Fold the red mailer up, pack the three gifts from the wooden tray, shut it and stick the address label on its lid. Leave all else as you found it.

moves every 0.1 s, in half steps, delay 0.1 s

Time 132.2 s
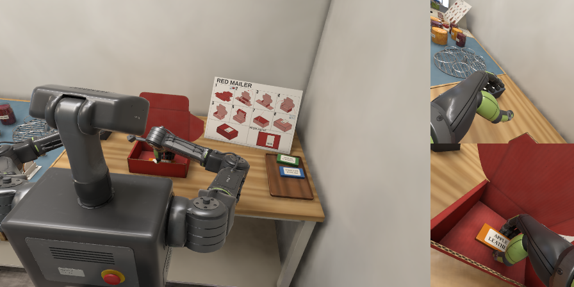C534 R456685479500600500507500600040t515518624i521573625m504573625r488573621l473569609e525645423 L398649514537542583591500459060t515491625i521416625m504415625r488415622l473413609e346643416

hold
hold
Rt500518497m500493498
L506496499
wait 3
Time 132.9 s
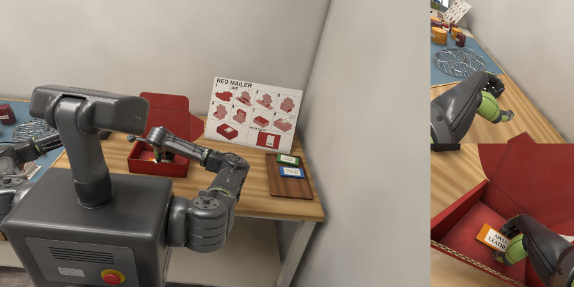C534 R456685479500600500507500600040t516518624i521572625m504573625r488573621l473569609e526645423 L398649514537542583591500459060t515491625i521416625m504415625r488415622l473413609e346643417

Rt500509499i500495499m500497499r500499500
Rt500500499i500499500m500499500r500499500
Rt500498500i500502500m500502500r500502500l500502500
Rt500496500i500504500m500504500r500505500l500505500
Rt500492500i500510500m500510500r500511500l500515500
Rt500494500i500511500m500512500r500509500l501512500
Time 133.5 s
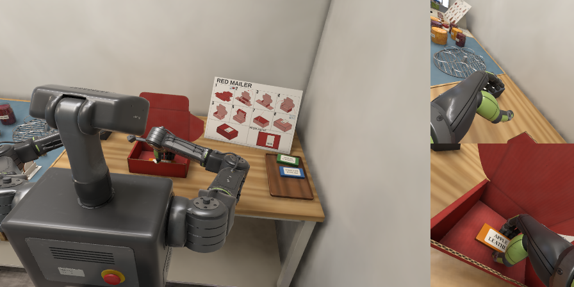C534 R456685479500600500507500600045t516515624i521574625m504574625r488575621l473571609e526645423 L398649514537542583591500459060t515491625i521416625m504415625r488415622l473413609e346643417

Rt500497500i500511500m500511500
Ri500503500m500508500l500505500
Ri500499500
Rm500502500
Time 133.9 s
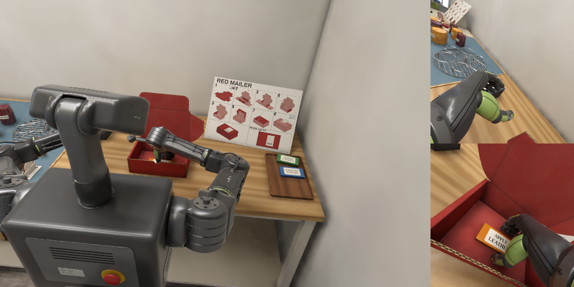C534 R456685479500600500507500600062t515509624i521586625m504586625r488584621l473583609e526645422 L398649514537542583591500459060t515491625i521416625m504415625r488415622l473413609e346643417

Ri500498500
Rm500499500
hold
Rm500498501
R500486498m500497501
R500466498m500496501
R500444498
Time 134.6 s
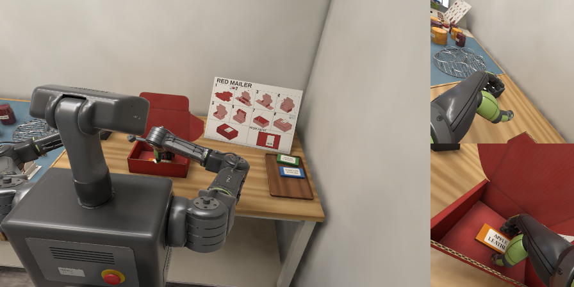C534 R456685479500600500507500600060t515510624i521583625m504586626r488584621l473586609e526645423 L398649514537542583591500459060t515491625i521416625m504415625r488415622l473413609e346643417

R503424496e500458510
R512418490m500500499
R526422480
R546440469t499492500i500508500m500509499r500509500l500505499
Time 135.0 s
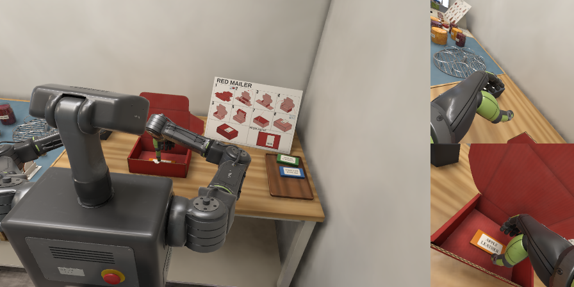C534 R457670478500600500507500600059t516510624i521583625m504583626r488584621l473586609e526637424 L398649514537542583591500459060t515491625i521416625m504415625r488415622l473413609e346643417

R569456463
R588474462i500507500m500507500
R599486464t500498500r500502500l500503499
R603494469e588498446
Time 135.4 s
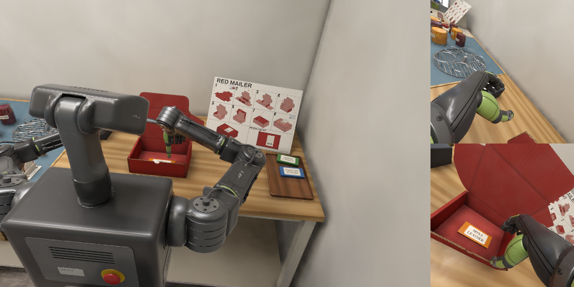C534 R470661471500600501507499600074t515502624i521591625m504592625r488592621l473591608e539634420 L398649514537542583591500459060t515491625i521416625m504415625r488415622l473413609e346643417

R604496471e588494438
R604494471
R604494473
R605496481
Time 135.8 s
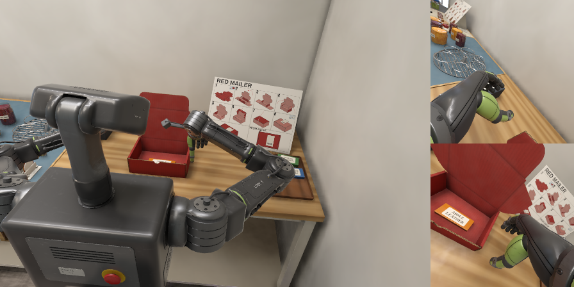C534 R493660465500600500507500600075t515502624i521592625m504592625r488593621l473593608e558634406 L399649514537542583591500459060t515491625i521416625m504415625r488415622l473413609e346643417

R605500493
R605502504500500500500
R606500510
R606502512
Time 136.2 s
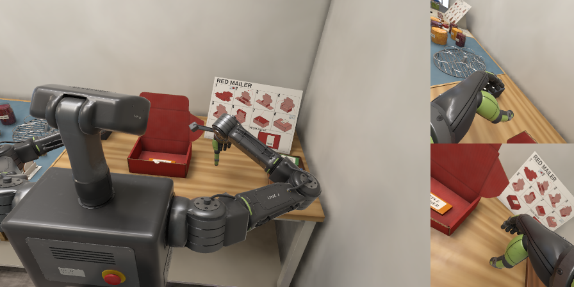C534 R516660463499600500507500600075t515502624i521592625m504592625r488593621l473593608e571633390 L399649514537542583591500459060t515491625i521416625m504415625r488415622l473413609e346643417

R605502514e527486446
R605502514
R607500514
R606502512
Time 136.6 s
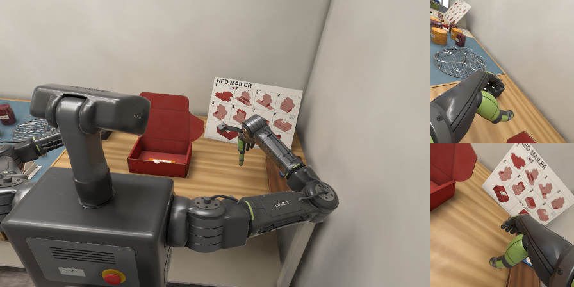C534 R539661467499600500507500600075t515502624i521592625m504592625r488593621l473593608e577630378 L399649514537542583591500459060t515491625i521416625m504415625r488415622l473413609e346643417

R606500512502502498500
R606502512
R606502512
R603500513
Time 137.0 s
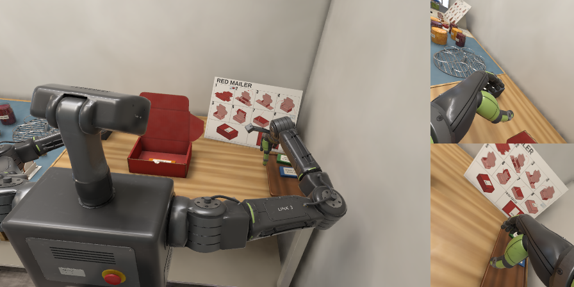C534 R562662470499600500507500600075t515502624i521592625m504592625r488593621l473593608e579629373 L399649514537542583591500459060t515491625i521416625m504415625r488415622l473413609e346643417

R601500513
R585500510
R562500506
R536498504
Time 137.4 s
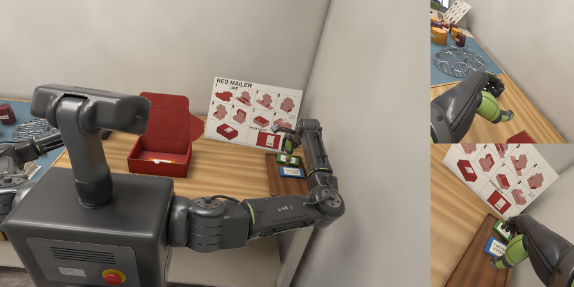C534 R584663473499600500507500600075t515502624i521592625m504592625r488593621l473593608e578630375 L399649514537542583591500459060t515491625i521416625m504415625r488415622l473413609e346643417

hold
R500496498
hold
hold
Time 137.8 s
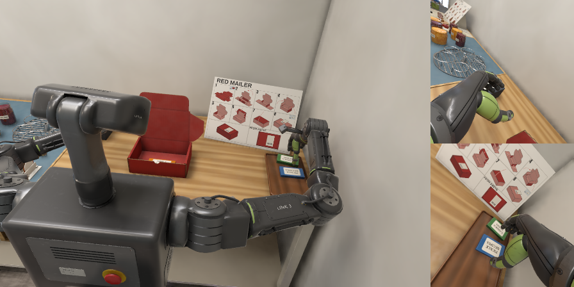C534 R589663474499600500507500600075t515502624i521592625m504592625r488593621l473593608e578630376 L399649514537542583591500459060t515491625i521416625m504415625r488415622l473413609e346643417

R498510498500500498500
R498526498
R498546498e501508492
R498560498500498498500e501510494
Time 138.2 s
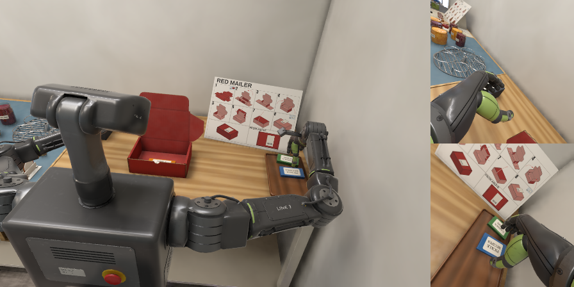C534 R589667474500600500507500600075t515502624i521592625m504592625r488593621l473593608e578631376 L399649514537542583591500459060t515491625i521416625m504415625r488415622l473413609e346643417

R500560500
R500554500
R498546500
R496536497t500507500i500494500m500494500r500494500l500496501
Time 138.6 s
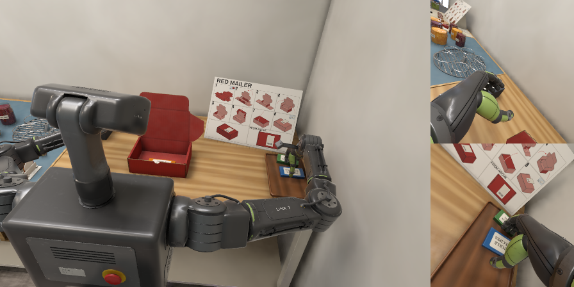C534 R589681474500600500506500600075t515502624i521592625m504592625r488593621l473593608e578634375 L399649514537542583591500459060t515491625i521416625m504415625r488415622l473413609e346643417

R496522497t500513500i500488500m500488500r500488500l500490501
R498510498t500513500i500488500m500488500r500488500l500485501
Rt500511500i500488500m500488500r500488500
Rt500503500i500499500m500501500r500499500l499498500
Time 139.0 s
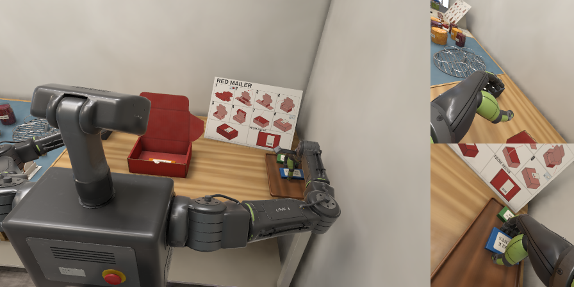C534 R589685474500600500506500600055t515511624i521581625m504582625r488582622l473580609e578635374 L399649514537542583591500459060t515491625i521416625m504415625r488415622l473413609e346643417

Rt501511499i500498500m500501500r500499500
Rt501518498i500496499m500500499r500499500
Rt500518498i500494499m500497499r500498500
Rt500518498i500490499m500493499l500497500
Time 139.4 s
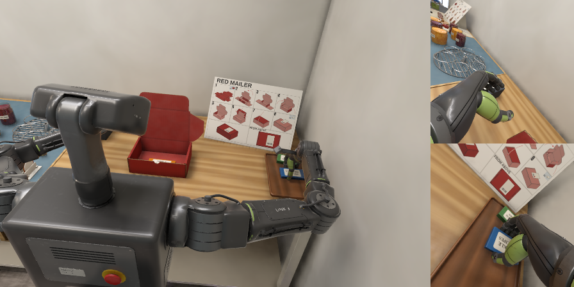C534 R589685474500600500506500600054t516513624i521582625m504583625r487582622l472581609e578635375 L399649514537542583591500459060t515491625i521416625m504415625r488415622l473413609e346643417

Ri500489499
hold
Rt499518497m500494499
hold
R498496498
R498492498
R498478498
R496462499
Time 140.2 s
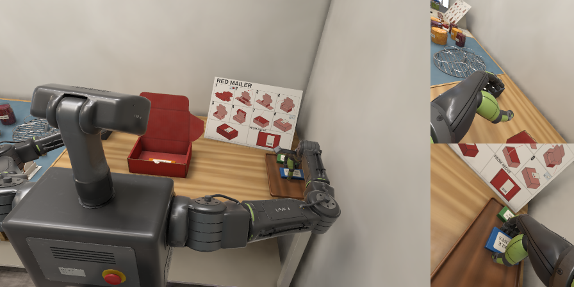C534 R589685474500600500506500600053t515513624i521581625m504582625r487582622l472578609e578635374 L399649514537542583591500459060t515491625i521416625m504415625r488415622l473413609e346643417

R494444497
R491430492
R490420490
R486420489
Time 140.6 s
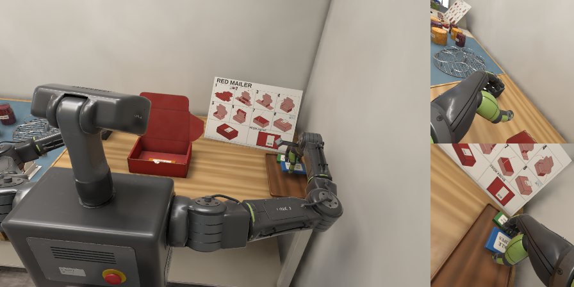C534 R588675473501600500506500600053t515513624i521581625m504582625r487582622l472578609e578632374 L399649514537542583591500459060t515491625i521416625m504415625r488415622l473413609e346643417

R488436490
R491456492
R495476495
hold
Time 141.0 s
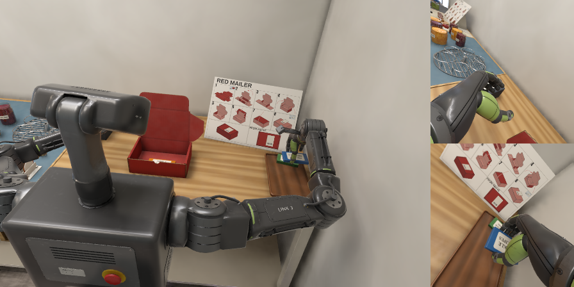C534 R586661472501600500506500600053t515513624i521581625m504582625r487582622l472578609e579629373 L399649514537542583591500459060t515491625i521416625m504415625r488415622l473413609e346643417

hold
hold
R480498497
R458498495
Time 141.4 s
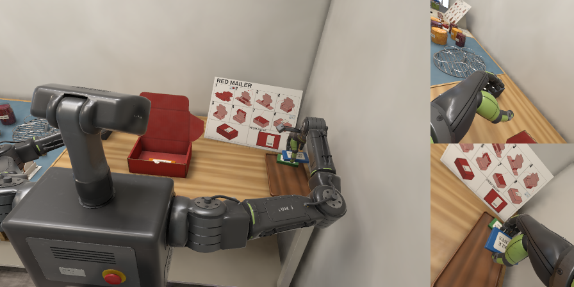C534 R586660472501600500506500600053t515513624i521581625m504582625r487582622l472578609e579629373 L399649514537542583591500459060t515491625i521416625m504415625r488415622l473413609e346643417

R433496491500500500500
R409496489t498518497e504494490
R397496487
R395494486500500502500
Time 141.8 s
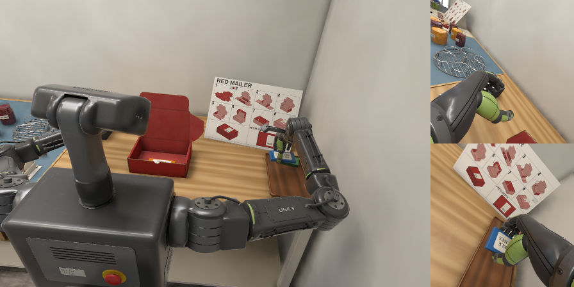C534 R570661470501600500506500600053t514513624i521581625m504582625r487582622l472578609e579628371 L399649514537542583591500459060t515491625i521416625m504415625r488415622l473413609e346643417

R395496486
R395498486
R395496486t501518497i499491499r501497499
R393496486
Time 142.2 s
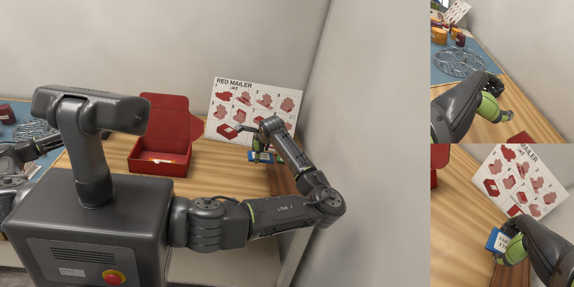C534 R548660467501600500507499600053t514513624i521581625m504582625r487583622l472578609e579629374 L399649514537542583591500459060t515491625i521416625m504415625r488415622l473413609e346643417

R393496486
R395496486e477506551
R397496487498500502500e475504554
R394498488
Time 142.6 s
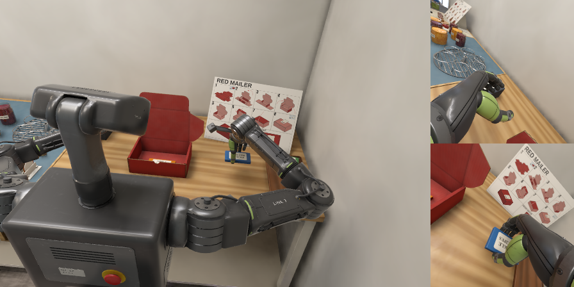C534 R525660464501600501507499600053t514513624i520581625m504582625r488582621l472578609e575631383 L399649514537542583591500459060t515491625i521416625m504415625r488415622l473413609e346643417

R396500492
R397500499
R399500509
R397500519
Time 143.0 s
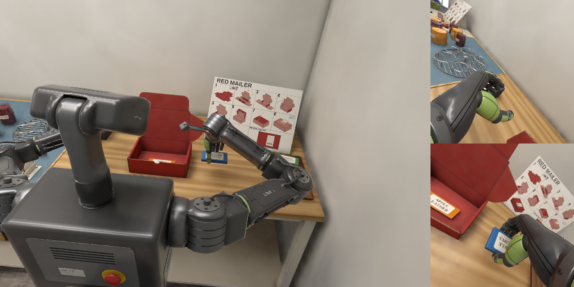C534 R503660463500600500507500600053t514513624i520581625m504582625r488582621l472578609e566633397 L399649514537542583591500459060t515491625i521416625m504415625r488415622l473413609e346643417

R399502523e425500572
R401502524e422496566
R401502524e419498559
R401504524
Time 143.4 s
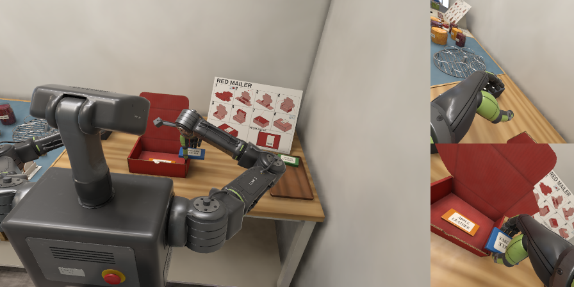C534 R481661469500600500507500600053t514513624i520581625m504582625r488582621l472578609e550634413 L399649514537542583591500459060t515491625i521416625m504415625r488415622l473413609e346643417

R404504526
R410508529
R420516531
R432526529
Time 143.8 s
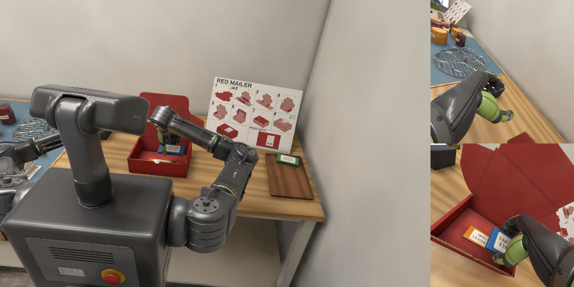C534 R460663475500600500507500600053t514513624i520581625m504582625r488582621l472578609e531634423 L398649514537542583591500459060t515491625i521416625m504415625r488415622l473413609e346643417

R454542521
R478558510e480524501
R495562505e497526495
R500556500
